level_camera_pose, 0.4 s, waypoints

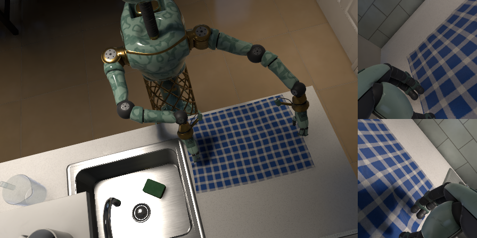R -75 1240 401, 0 100 1, 28 1 -96, 32, tips 13 17 104, 18 62 106, 4 62 105. L 362 1239 491, 0 100 2, -35 -1 94, 32, tips 12 -17 104, 18 -62 106, 4 -62 105. Camera 2182, -10 91 41, 99 11 0
R481810350500600501528501404032t500500500i500500500m500500500 L591810373500600502465499594032t500500500i500500500m500500500

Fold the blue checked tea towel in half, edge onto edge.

R480814348500600501528501404033 L591814372500600501465499594032i500499499m500501500
